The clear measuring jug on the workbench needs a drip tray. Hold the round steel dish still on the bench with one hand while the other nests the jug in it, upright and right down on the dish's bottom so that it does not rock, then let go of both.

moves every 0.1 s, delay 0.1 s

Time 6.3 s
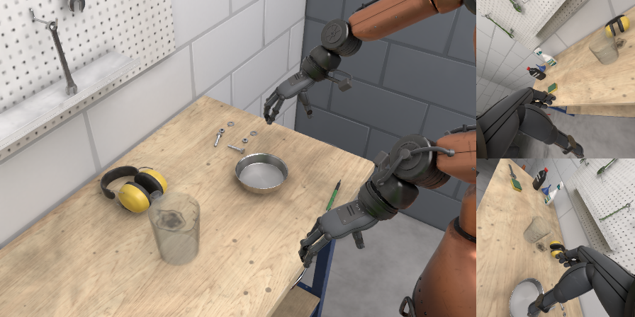C541 R530673481500600499402500481081t513490603i518589604m503590605r489590602e615588463 L538665377499600499598501518081t513510603i518411604m503411605r489410602e619584340

hold
Le502499504
Le505498510
Le508497514
Le508497515
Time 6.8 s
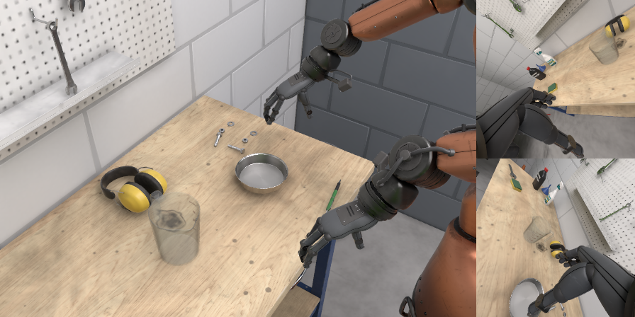C541 R530674481500600499402500481081t513490603i518589604m503590605r489590602e614588463 L538665377499600499598501518081t513510603i518411604m503411605r489410602e621583344

Le508498515
Le508498516
Le508499517
Le508499517
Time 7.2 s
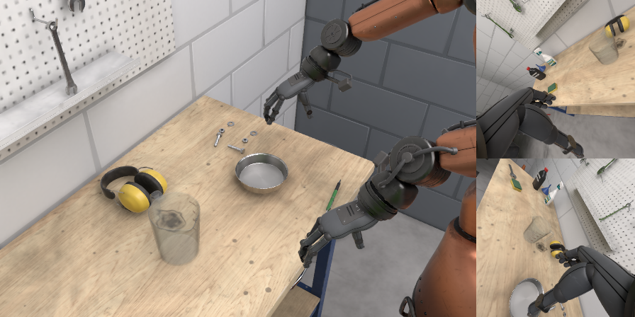C541 R530674481500600499402500481081t513490603i518589604m503590605r489590602e614588463 L538665377499600499598501518081t513510603i518411604m503411605r489410602e625583351

Le508500517
Le507500518
Le507501518
Le507502517
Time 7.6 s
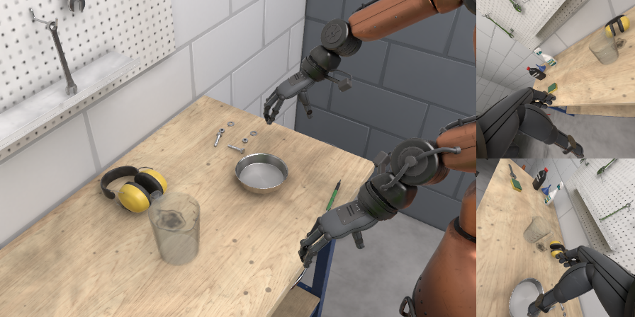C541 R530673481500600499402500481081t513490603i518589604m503590605r489590602e614588463 L539665377499600499598501518081t513510603i518411604m503411605r489410602e627583357

Rt500501500i500499500m500499500r500499500 Lt500499500i500501500m500501500r500501500e506502517
R498500498t500512501i500488501m500488500r500488500 L500504506501502501500t500489501i500512501m500512500r500512500
R494503495500499501500t500511501i500486501 L500510516501504503500i500514501
R489506492499499503500t500514501i500487501m500488500r500489500 L499516526502507505500t500486501i500513501m500512500r500512500
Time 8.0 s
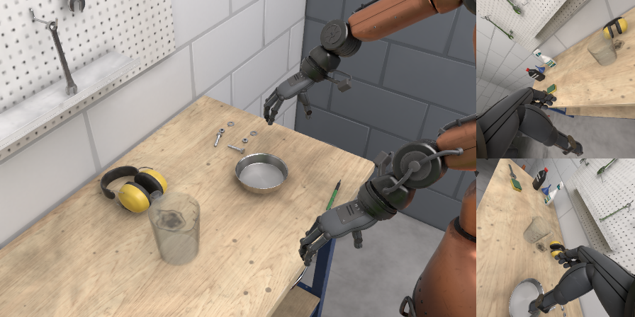C541 R529674480500600499402499481075t513495604i518582605m503584605r489584602e614588463 L539667379498600500599502516076t513505604i518418605m503416605r489416602e629583363

R486509490499499503500t500512500i500489500m500488500r500489500 L498521536503511507500t500488500i500511500m500512500r500512500
R483511488499499503500t500512500i500489500m500488500r500488500 L498524541503512508500t500488500i500511500m500512500r500512500
R479511485499498504500t500512500i500490500m500488500r500488500 L498525543504513509500t500488500i500510500m500512500r500512500
R478512485499498505500t500503500i500500499m500499500r500494500 L499526543504513509500t500496500i500501500m500501500r500506500
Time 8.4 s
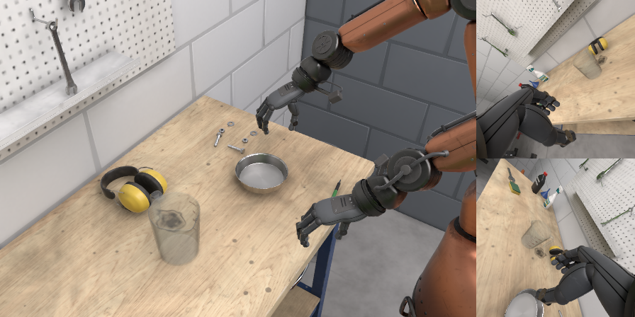C541 R522678475495600498402495479046t513510605i518567606m503569605r490569602e609590464 L537676396488599505599512500046t513490605i518433606m503431605r490431602e628588376

R478513484499498505500t500508499i500498499m500499499r500495500 L499526543504513509500t500492499i500503499m500502499r500504500
R478513484499498505500t500499500i500499500m500499500 L498526543504513509500t500501500i500501500m500501500r500502500e497528538
R478512484499498505500t500503500i500495500m500496500 L498526543504513508500t500498500i500505500m500503500e495529534
R477512484499498505500i500497500m500496500 L498526543504513508500i500502500m500503500e493530530
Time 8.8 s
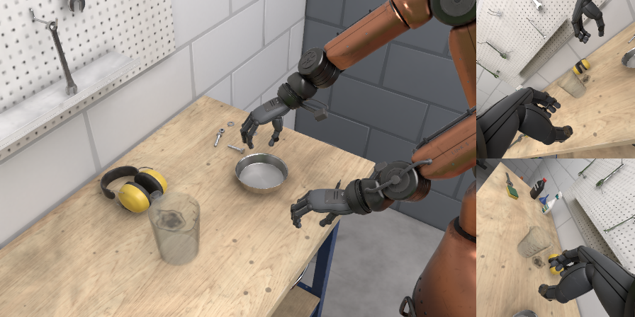C541 R511685467487599496404486476037t513515604i518564605m503565605r490563602e600596468 L536689418476596516594527479037t513485604i518436605m503435605r490436602e627602397

R477512484499498505500t500505500m500499500 L498525544504513509500t500495500i500502500m500501500e490529525
R478513484499498505500t500501500 L498525543504512509500t500499500e489530522
R478513484499498505500t500499500m500499500 L497525542504512509500i500499500m500501500e491534523
R478513484499498505500t500498500 L497526542504513508500e492538523
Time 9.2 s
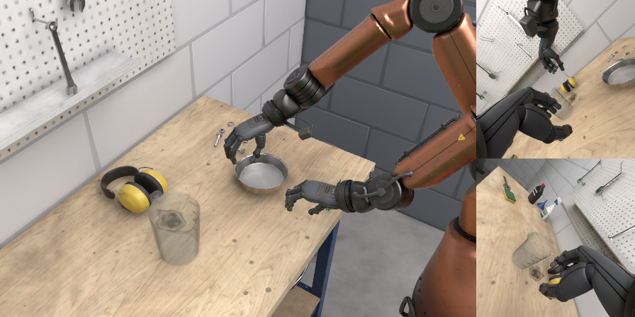C541 R501691459480598493406479474033t513517605i518562605m503564605r490563602e594604474 L534701438467591526583541463034t513483605i518438605m503436605r490437602e623616408

R477513484499498505500 L498527543504513508500e492540521
R478513484499498505500 L498526543504513509500e491539517
R477511485499498505500 L498526543504513509500e484536510
R477510485499498505500 L498526542504513508500e478533504
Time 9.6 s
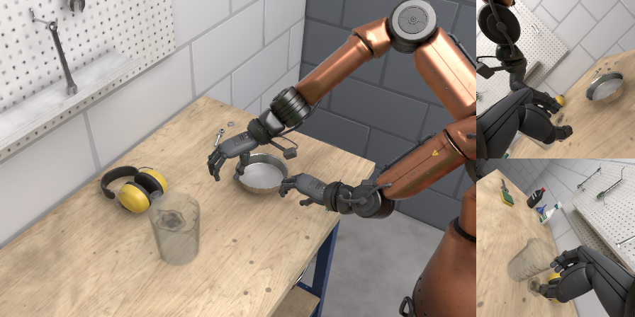C541 R492696453475596491408473472034t513516605i518562605m503563605r490563602e590618486 L533711456463585537570552451034t513484605i518437605m503437605r490437602e620629414

R478511482499498505500 L497526542504513508500e476535501
R481510485499498504500 L497524541504512508500e475536498
R484509489499498504500 L497523540503512508500e478539497
R488507491499499503500 L498518532503510507500
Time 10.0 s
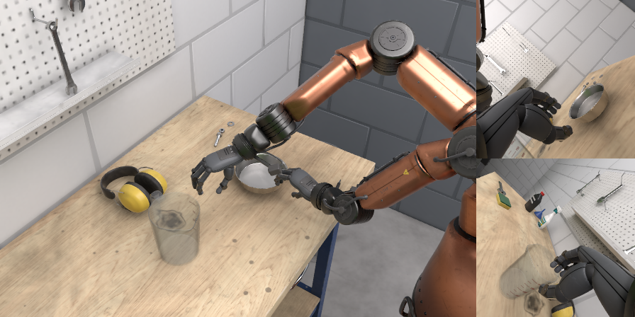C541 R483700447469594489411467470034t513516605i518562605m503563605r490563602e584633490 L532722475461578549553562443034t513484605i518437605m503437605r490437602e610645415

R492505493499500502500 L499514523502507505500
R496502495 L500508514501505503500
L500503506501502501500
hold
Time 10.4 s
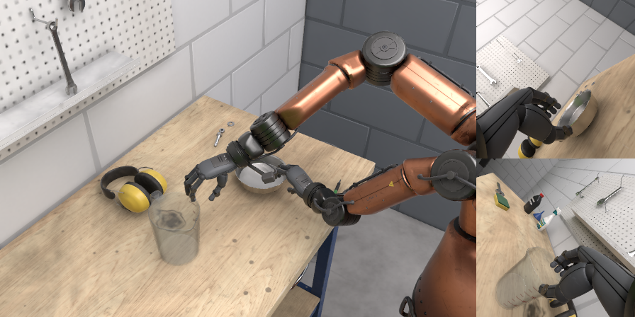C541 R479703444466593488412464470034t513516605i518562605m503563605r490563602e581640490 L531728484461574555543567439034t513484605i518437605m503437605r490437602e605658414

hold
hold
R500501500t500501500m500499500r500498500 L500501500t500499500i500501500m500501500r500501500
R498508499t500505500i500496500m500495500r500495500 L499507503t500495500i500505500m500505500r500505500
R497516498500499500500r500495500 L498514507
